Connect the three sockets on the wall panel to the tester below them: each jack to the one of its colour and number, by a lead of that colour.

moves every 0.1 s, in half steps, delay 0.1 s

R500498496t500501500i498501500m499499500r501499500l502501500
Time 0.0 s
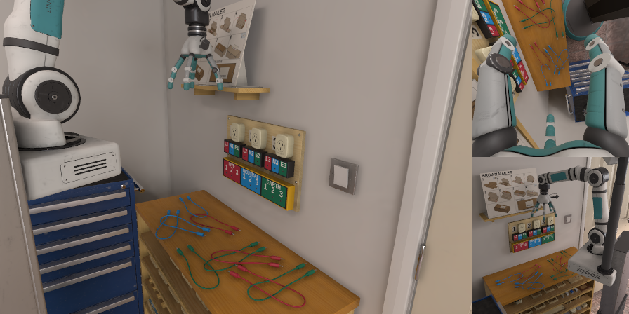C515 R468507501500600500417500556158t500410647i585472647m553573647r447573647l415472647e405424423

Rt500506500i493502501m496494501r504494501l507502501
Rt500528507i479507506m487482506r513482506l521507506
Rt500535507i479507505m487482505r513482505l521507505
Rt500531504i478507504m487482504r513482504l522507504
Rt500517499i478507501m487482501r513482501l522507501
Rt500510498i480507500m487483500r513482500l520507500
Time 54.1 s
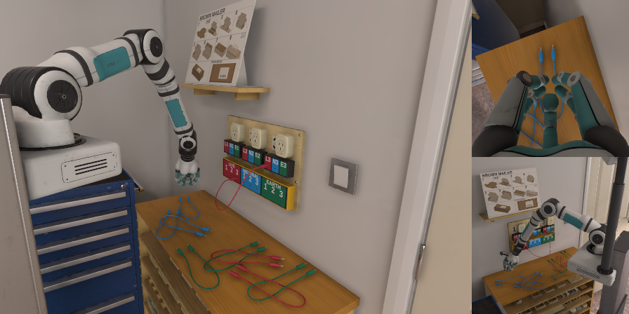C515 R445620576488588546574538445021t500482647i517494647m509513647r512483594l484495647e428484489

R507556542510492501500
R506556526508494499500
R505550512
R504540504
R502526500
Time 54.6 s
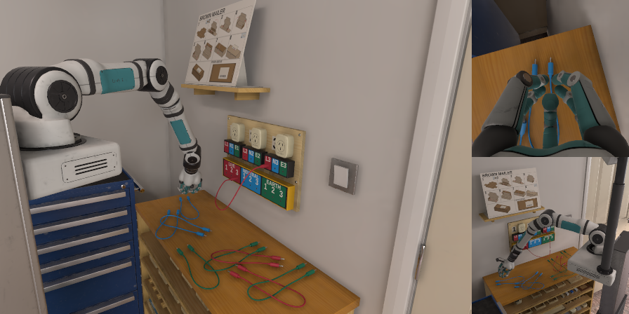C515 R446633583485586549577541451021t500482647i517494647m509513647r512483594l484495647e430499493

R502514498
R502504496
hold
hold
hold
R498502502506500504500
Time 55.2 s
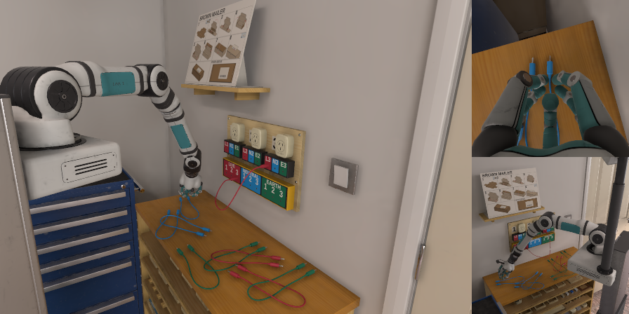C515 R446636583486586549577541451021t500482647i517494647m509513647r512483594l484495647e430503493

R495506510514500505500
R493510516520500507500
R493514518525502508500
R495522512522502507500
R498526506514500503500
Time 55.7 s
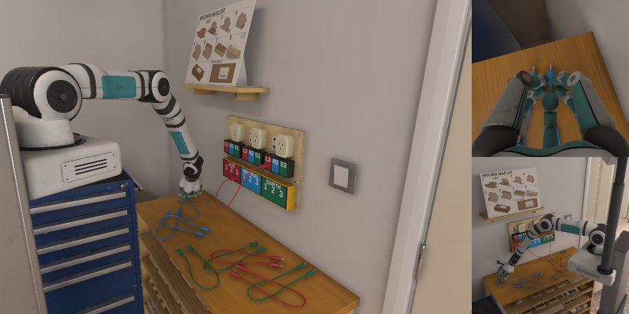C515 R444639588481577560574552457021t500482647i517494647m509513647r512483594l484495647e431509493

R500524500
R502518496
R502510494
Rl500501500
Rm500504501l499503501
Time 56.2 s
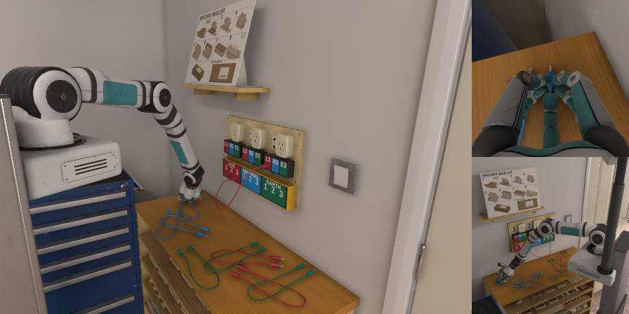C515 R444644589480573565573555460020t500482647i517494647m510511646r512483594l485493646e432516492

Rm500505502l498505501
Rm493495499l508507499
Rm488487490l517509489
Rl515507489
Rm493493493l508505493
Rm492495495l505506495
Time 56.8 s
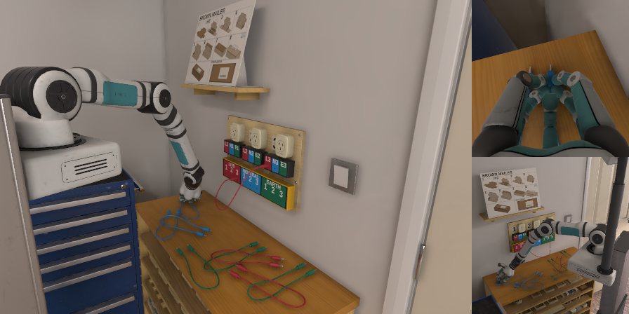C515 R444645589480573565573555460016t500482647i517494647m506507644r512483594l493497644e432517492

Rm493496495
Rm493495495
hold
R500498498
hold
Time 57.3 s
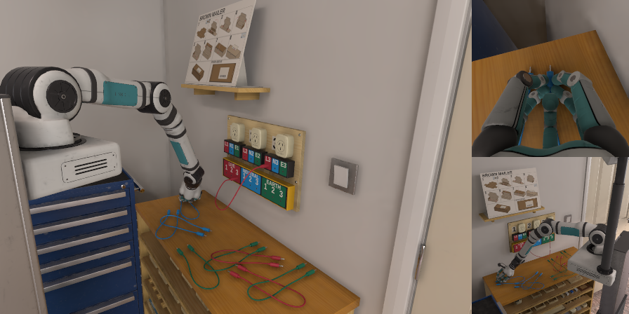C515 R444645589480573565573555460016t500482647i517494647m505507644r512483594l491498644e432517492

hold
R500496496
R500492496
R500490498
R500486498
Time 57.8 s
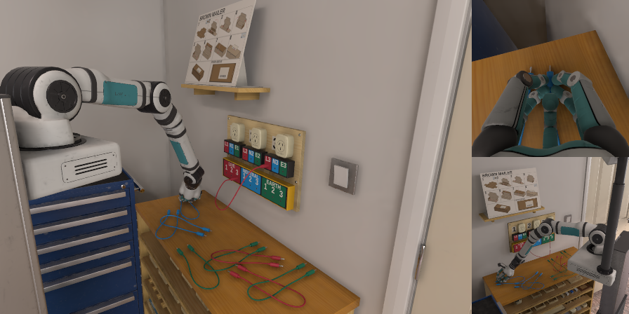C515 R444645588480573565573555460016t500482647i517494647m505508644r512483594l491498644e432516492

R500480498
R500474498
R500472496
R500472496
R502482496
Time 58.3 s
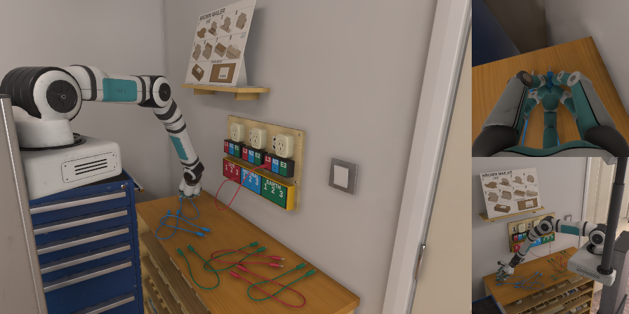C515 R444640589480573565573555460016t500482647i517494647m505508644r512483594l491498644e432511493

R502492498
hold
hold
R500492496
R500484496
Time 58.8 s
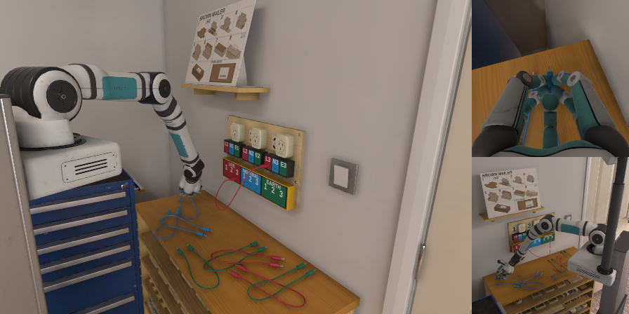C515 R444638589480573565573555460016t500482647i517494647m505508644r512483594l491498644e432509493

R502474494500502500500
R503470490496504500500
R507464482492508501500
R512462471488512501500
R518458463484518501500
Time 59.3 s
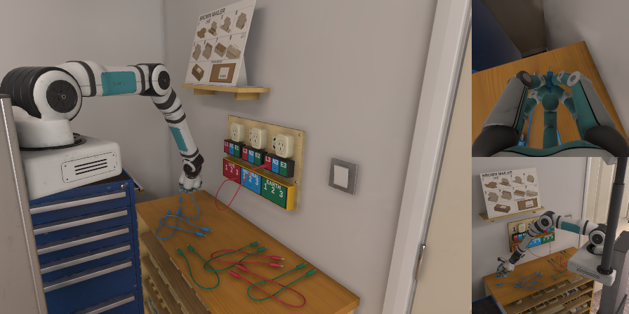C515 R445631587482575563571554456016t500482647i517494647m505508644r512483594l491498644e432501492

R521458455482522501500
R527456444480528499500
R530454434478534497500
R533452426480540495500
R535454422481542491500
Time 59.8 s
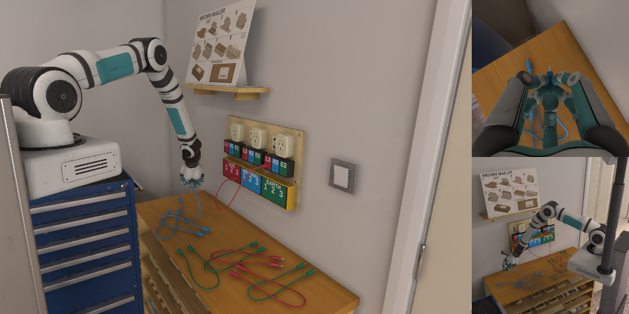C515 R452620574497585552558544432016t500482647i517494647m505508644r512483594l491498644e430482488

R531458424485538491500
R528464430491534491500
R530466430495534488500
R529464426497536488500
R529462424503536488500
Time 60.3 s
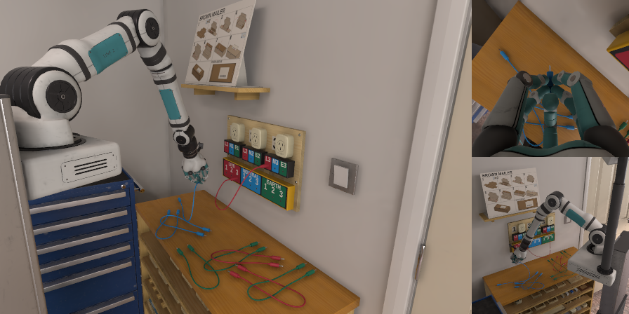C515 R462609555520590539533532411016t500482647i517494647m505508644r512483594l491498644e427466481

R533460420507538486500
R537458416511540485500
R537458416515540487500
R537458416519538489500
R539458419523536489500
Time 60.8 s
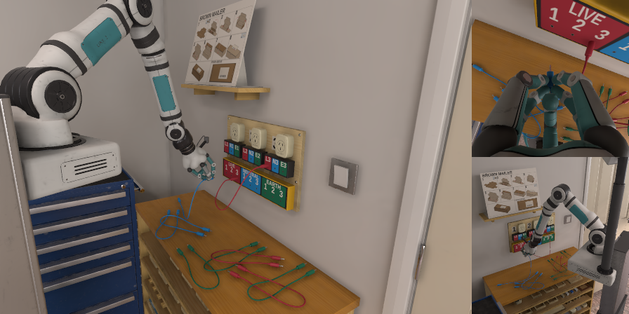C515 R472597534544583535503537407016t500482647i517494647m505508644r512483594l491498644e426453472

R540466427523532491500
R543482443520526495500
R544496461516520497500
R537510482510512497500
R532518498
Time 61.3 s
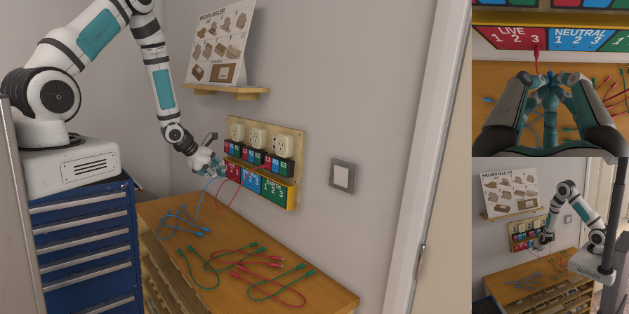C515 R484590517559572536483555418016t500482647i517494647m505508644r512483594l491498644e429449465

R533522508
R533524512
R531524512
R527518510
R516510507
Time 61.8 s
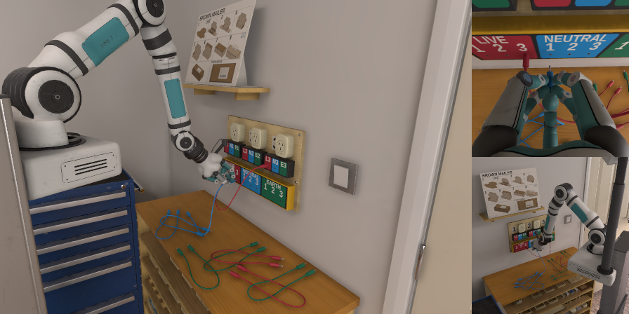C515 R493597520560571536481556420016t500482647i517494647m505508644r512483594l491498644e436456468

R508504503
R504500500
hold
hold
R504500500
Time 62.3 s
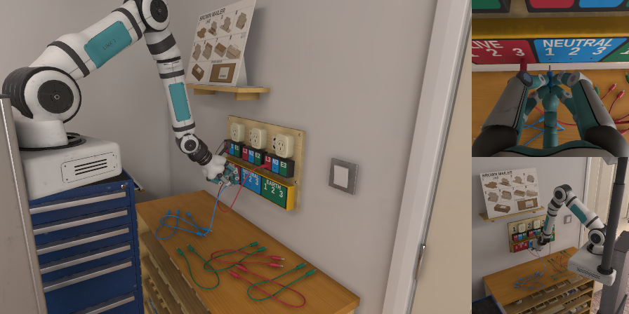C515 R496599521560571536481556420016t500482647i517494647m505508644r512483594l491498644e437458469

R506500502
R508500501
R508500501
R510500501
R510498503
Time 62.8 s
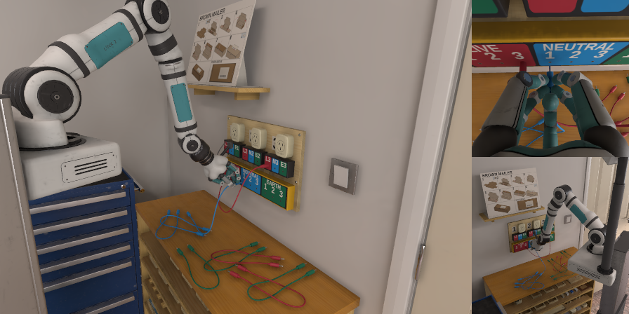C515 R498599522560571536481556420016t500482647i517494647m505508644r512483594l491498644e438459470

R510496503
R508496503
R508496501
R506494502
R506494502
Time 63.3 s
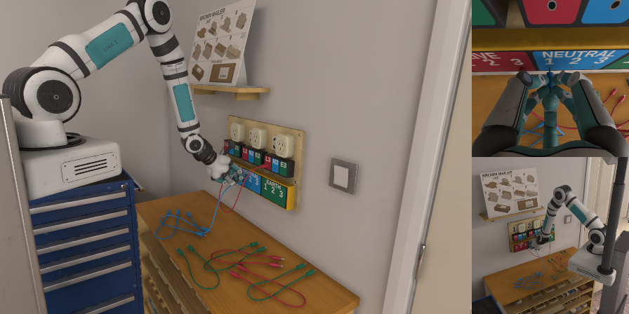C515 R500599523560572536481556419016t500482647i517494647m504508644r512483594l490499644e439460469

R504496502
hold
hold
R510494503
R516492507
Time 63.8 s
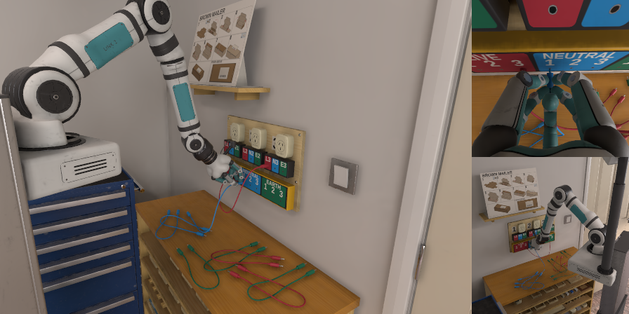C515 R500598524560572536481556419017t500482647i517494647m504509644r512483594l490499644e439460469

R519490511
R519492511
R521490511l509501495
R525488512m497489495l510500495
R529490516m498488495l511498495
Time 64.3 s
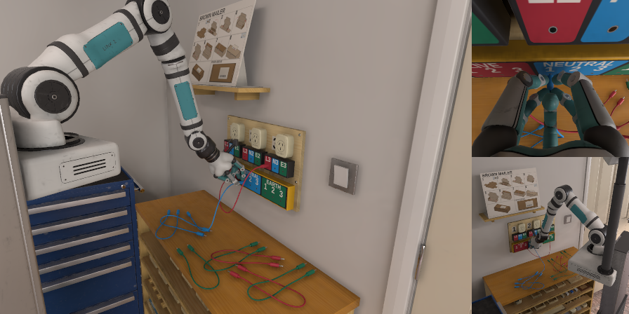C515 R502597525559572536481556419019t500482647i517494647m501513644r512483594l487503644e440460469

R531490518m498488495l511499495
R531494518
R523500513
R512500505
R502502500
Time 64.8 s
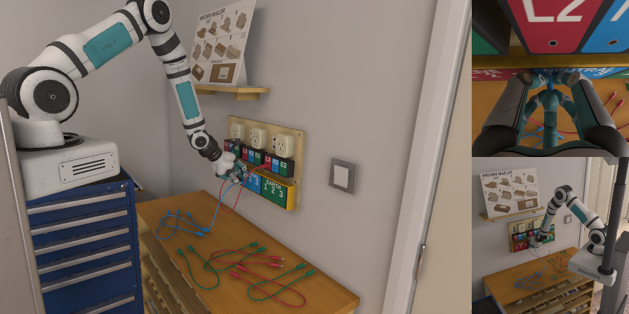C515 R504597526559573536481555419020t500482647i517494647m499515645r512483594l485506644e440460469

R498502496
R494500494
R496498496
Rl509503495
Rm495493495
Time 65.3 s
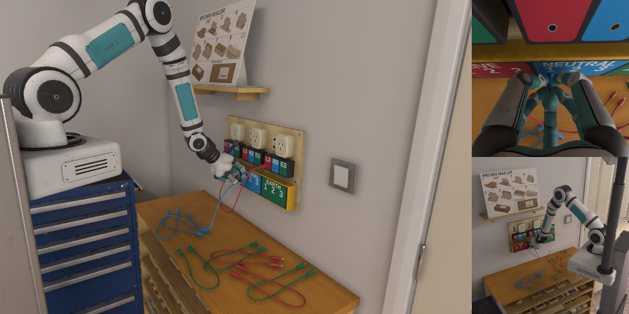C515 R503598525560572536481556419017t500482647i517494647m503509644r512483594l489500644e440460469

hold
Rm504506500l493498500
Rm506507500l491497500
Rm506507500
Rm505505501l494496501
Rm502500502l500497502
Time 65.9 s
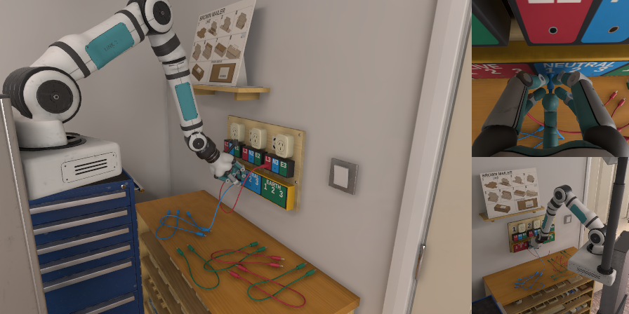C515 R503597525560571536481557420022t500482647i517494647m508516644r512483594l481498644e440460469

Rm501498502l503498502
Rm500497502
Rl503500501
hold
Rm500499500
hold
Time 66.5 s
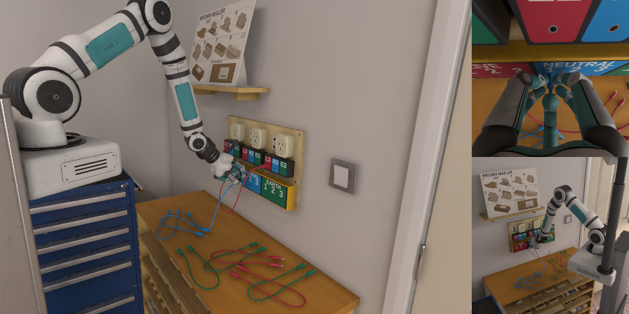C515 R502598525560571536481557420022t500482647i517494647m510514647r512483594l484495647e440460469

hold
R496494494
R489488491
R483482487
R477476483
R471466480496500504500
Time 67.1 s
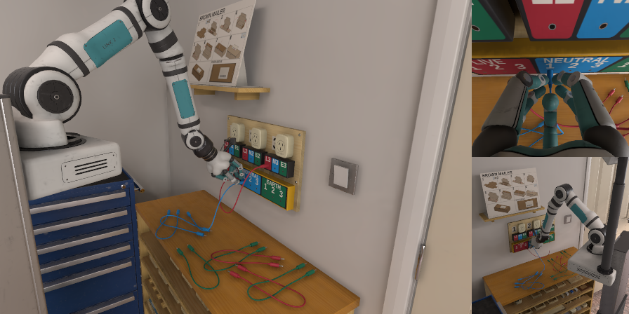C515 R499594523560571536481557420021t500482647i517494647m510514647r512483594l484495647e437456467

R466462476494500506500
R469466478494500506500
R475472482495500508500
R479476485495500510500
R481474485493502508500
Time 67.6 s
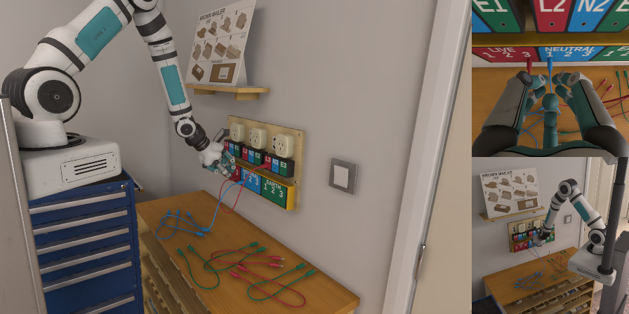C515 R492586518555577533478551417021t500482647i517494647m510514647r512483594l484495647e432448462

R481468485493502508500
R481460485493500508500
R485460487492500506500
R489462489494500506500
R491464491496500506500
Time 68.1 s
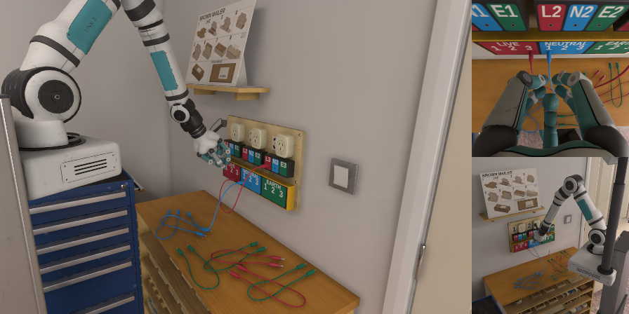C515 R487577515550582527474544414021t500482647i517494647m510514647r512483594l484495647e425440455

R491464491496502506500
R489468491503506510500
R488472493511514515500
R486482495519528521500
R482494495528540524500
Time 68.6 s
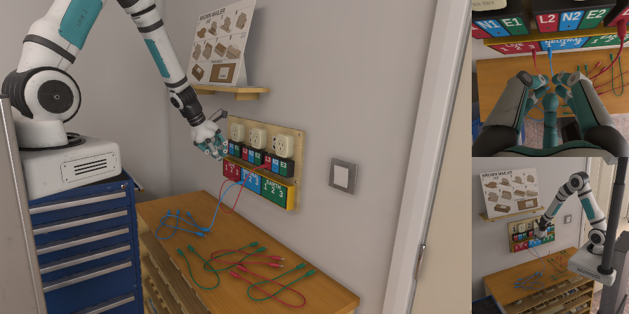C515 R483569514543586527463544418021t500482647i517494647m510514647r512483594l484495647e421434447

R480506497530546526500
R478512497528548528500
R480516497528548528500
R480516497528548528500
R480516497526548528500
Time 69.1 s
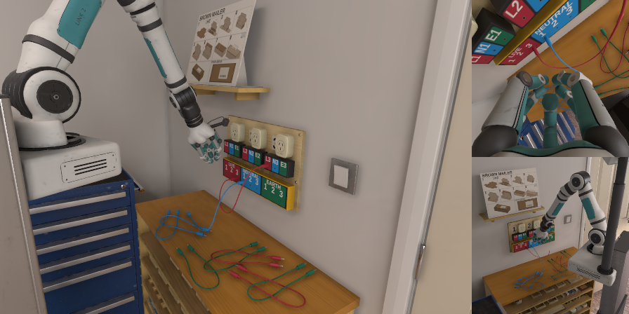C515 R478571514534588533422546457021t500482647i517494647m510514647r512483594l484495647e421433446

R480516499524550529500
R478518499522550529500
R478518499522548531500
R480516499522548531500
R480516499520548533500
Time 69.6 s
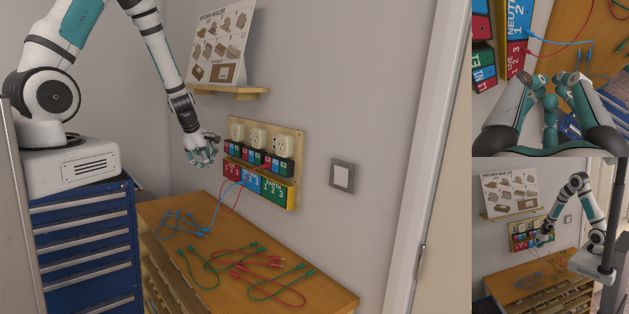C515 R471577515525588539403522513021t500482647i517494647m510514647r512483594l484495647e423435447

R480518499518548535500
R480518499516548537500
R482518501516550535500
R482518503516550535500
R482518503514548537500
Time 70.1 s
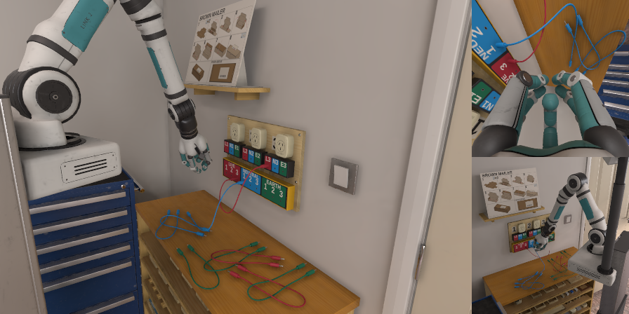C515 R466582516516589543416489553021t500482647i517494647m510514647r512483594l484495647e425436449

R484518503512548537500
R484518503512550537500
R484518505510550537500
R484518507510548537500
R486518507508548538500
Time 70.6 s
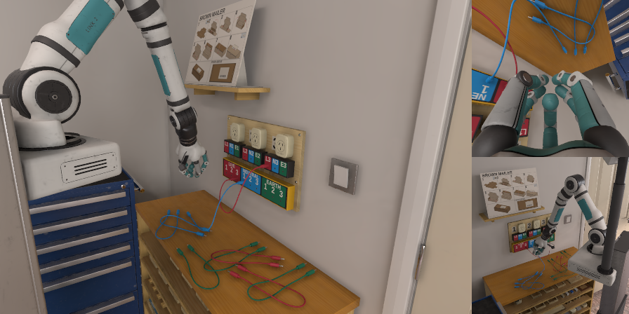C515 R461587518506588548458459581021t500482647i517494647m510514647r512483594l484495647e429440453

R486518507506548538500
R486518507506548540500
R488520507506548540500
R491520509504548540500
R491518509504546540500
